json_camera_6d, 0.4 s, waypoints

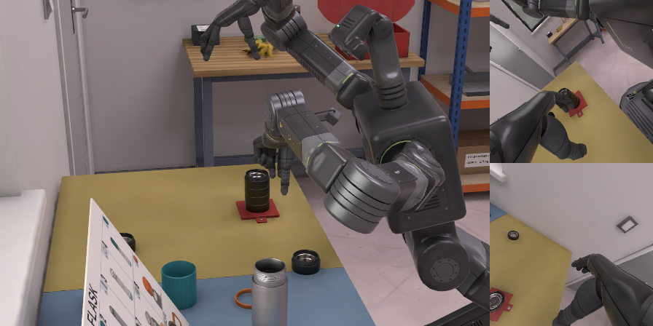R -32 -252 1795, 0 92 38, -100 1 0, 96, tips 15 -12 123, 21 106 124, 4 106 125, -13 107 122, -28 104 102. L 76 36 1636, 0 92 38, 15 38 -91, 72, tips 15 -3 125, 24 -90 125, 6 -90 125, -10 -40 66, -22 -40 59. Base. Camera 794, 0 -93 -38
{"right": {"position": [-0.032, -0.252, 1.795], "rotation": [0.006, 0.381, -0.925, -1.000, 0.006, -0.004], "gripper": 0.096, "thumb": [0.015, -0.012, 0.123], "index": [0.021, 0.106, 0.124], "middle": [0.004, 0.106, 0.125], "ring": [-0.013, 0.107, 0.122], "little": [-0.028, 0.104, 0.102]}, "left": {"position": [0.076, 0.036, 1.636], "rotation": [0.989, -0.054, 0.138, 0.148, 0.379, -0.914], "gripper": 0.072, "thumb": [0.015, -0.003, 0.125], "index": [0.024, -0.090, 0.125], "middle": [0.006, -0.090, 0.125], "ring": [-0.010, -0.040, 0.066], "little": [-0.022, -0.040, 0.059]}, "base": [0.000, 0.000, 0.000]}

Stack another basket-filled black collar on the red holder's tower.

{"right": {"position": [-0.031, -0.253, 1.794], "rotation": [0.006, 0.380, -0.925, -1.000, 0.008, -0.003], "gripper": 0.096, "thumb": [0.015, -0.012, 0.123], "index": [0.021, 0.106, 0.124], "middle": [0.004, 0.106, 0.125], "ring": [-0.013, 0.107, 0.122], "little": [-0.028, 0.104, 0.102]}, "left": {"position": [0.108, 0.100, 1.563], "rotation": [1.000, -0.001, -0.018, -0.016, 0.376, -0.927], "gripper": 0.072, "thumb": [0.015, -0.003, 0.125], "index": [0.024, -0.090, 0.125], "middle": [0.006, -0.090, 0.125], "ring": [-0.010, -0.041, 0.065], "little": [-0.021, -0.039, 0.060]}, "base": [0.000, 0.000, 0.000]}
